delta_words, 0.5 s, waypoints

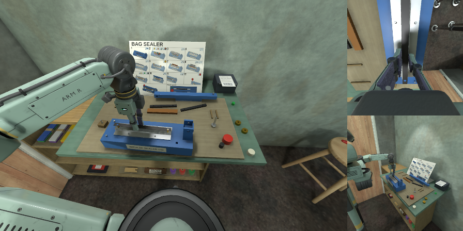R -144 402 334, 0 100 0, -10 0 -99, 15. Base. Camera 520, 0 73 69, 100 0 0

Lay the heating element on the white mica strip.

R down 4 ccw 1 close 4 B500500500
